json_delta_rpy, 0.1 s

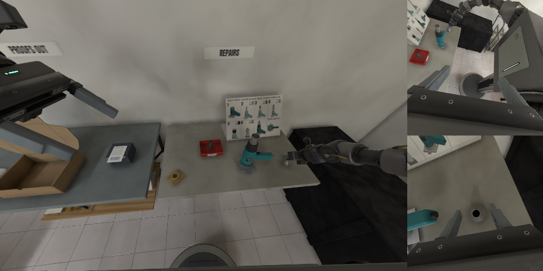R 609 -534 828, 53 -1 -85, -3 -100 0, 63. L 314 189 1344, -10 -74 -67, -99 1 13, 110. Base. Camera 132 -2 1501, 71 -2 -71, -2 -100 0

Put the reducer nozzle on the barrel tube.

{"right": {"position": {"x": 0.2, "y": -0.3, "z": -6.2}}}
